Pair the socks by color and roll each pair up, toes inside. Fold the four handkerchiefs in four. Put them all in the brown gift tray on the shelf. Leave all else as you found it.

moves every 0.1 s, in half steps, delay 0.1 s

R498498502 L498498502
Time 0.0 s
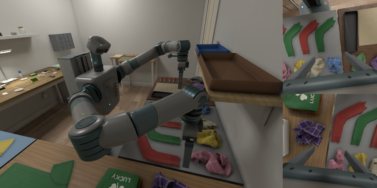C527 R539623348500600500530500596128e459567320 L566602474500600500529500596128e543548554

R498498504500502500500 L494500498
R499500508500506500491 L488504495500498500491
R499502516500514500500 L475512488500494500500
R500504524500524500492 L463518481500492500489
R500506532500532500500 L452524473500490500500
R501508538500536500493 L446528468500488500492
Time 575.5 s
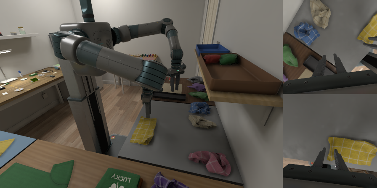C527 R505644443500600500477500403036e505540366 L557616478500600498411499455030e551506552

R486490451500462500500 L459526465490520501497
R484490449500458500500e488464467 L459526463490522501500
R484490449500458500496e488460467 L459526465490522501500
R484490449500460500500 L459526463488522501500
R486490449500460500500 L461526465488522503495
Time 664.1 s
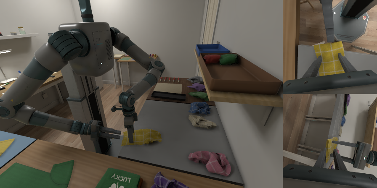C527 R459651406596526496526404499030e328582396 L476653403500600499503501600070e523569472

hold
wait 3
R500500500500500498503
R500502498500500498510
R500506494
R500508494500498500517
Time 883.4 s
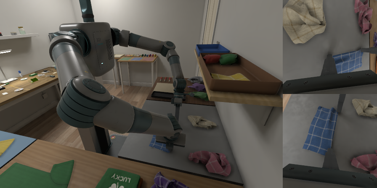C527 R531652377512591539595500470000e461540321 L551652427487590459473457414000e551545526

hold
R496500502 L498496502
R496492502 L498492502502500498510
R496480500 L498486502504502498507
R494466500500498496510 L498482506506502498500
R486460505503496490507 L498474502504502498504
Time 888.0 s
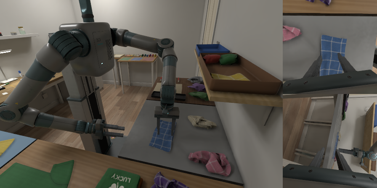C527 R463653415597525500525403499047e332586395 L526645397498600498402498518067e537535473

R494506506 L482510471504532496500e472528468
L487514481504522498500e476536480
R500498504 L491516489502512498500e483538491
L494516496e490530499
L498518500
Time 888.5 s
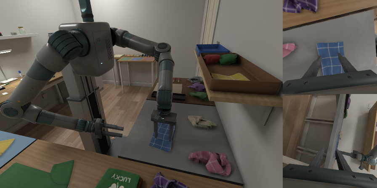C527 R462655416597526496526403500047e331586402 L523648391500600501407500537070e531542466

L498520502
L500520502
L500516502
L500510502
L498506502
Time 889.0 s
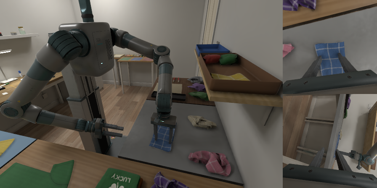C527 R462654416597526497526403500047e331586402 L523653391500600501407500537070e530545466

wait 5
R500500500
hold
hold
hold
hold
L498500502
L498502502
hold
hold
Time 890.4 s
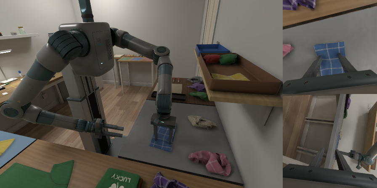C527 R462655416597526497526403500047e331586402 L523653392500600500407500537070e530546466

hold
L498502502500502500500
L494502502500506500500
L490502503500510500500
L484502503500518500500
L480502503500524500500
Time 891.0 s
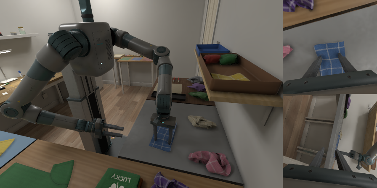C527 R462655416597526497526403500047e331587402 L522653392500600501409500542070e529546466

L474502504500530500500
L472504506498532500500
L472504506498534500500
L472504506500534500500
L472502506500534500500
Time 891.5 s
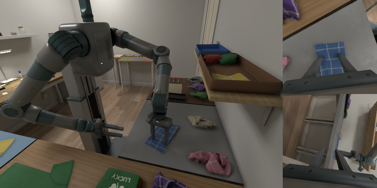C527 R462655416597526497526403500047e331587402 L517653392500600500422500562070e529545466

L468504506500534500500
L469504508500534500500
L467504512500534500500
L465504517500536500500
L465504519500536500500
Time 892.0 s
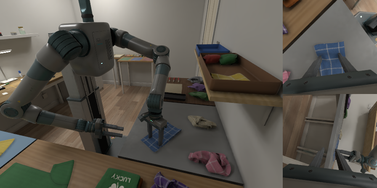C527 R462655416597526497526403500047e331587402 L510653394500600500440500580070e529544465

L465502521500534500500
L466502523500534500500
L466504525500534500500
L466504523500534500500
L466504523500534500500
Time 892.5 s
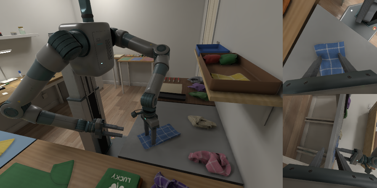C527 R462655416597526497526403500047e331587402 L503653398500600500463500593070e530543466

L464504523500534500500
L464504525500534500500
L464504525500532500500
L462504527500530500500
L462504527500528500500
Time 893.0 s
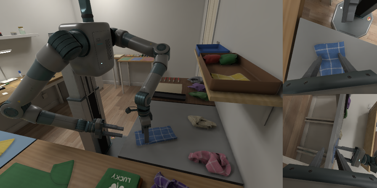C527 R462655416597526497526403500047e331587402 L496653402501600500487500599070e530541465

L460504529500526500500
L460502529500526500500
L460504531500526502500
L462504529500526502500
L462504529500526500500
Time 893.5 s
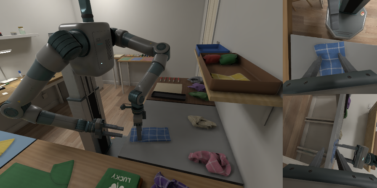C527 R462655416597526497526403500047e331587402 L488653407500600500504500600070e530541465

L462504529500524500500
L464504527500522500500
L472502522500518500500
L477504518500512502500
L487504511500508502500
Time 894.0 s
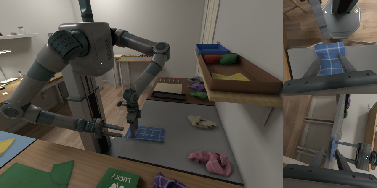C527 R462655416597526497526403500047e331587402 L481653412500600500522500598070e530540464

hold
hold
hold
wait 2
R500498502
R502498504500500500504
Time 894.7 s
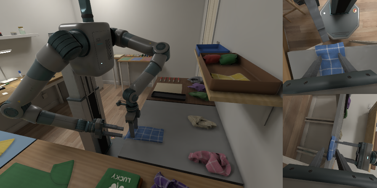C527 R462655416597526497526403500047e331587402 L481653413500600500523500597070e530540464

R504496506
R507496508502500500500
R513496507
R518498505
R526498502
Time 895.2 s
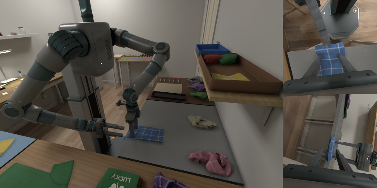C527 R464654417597526497526403499051e332588404 L481653413500600500523500597070e530540464

R528500502
R530498502
R528498500500502500494
R524498500
R518498501500500500485
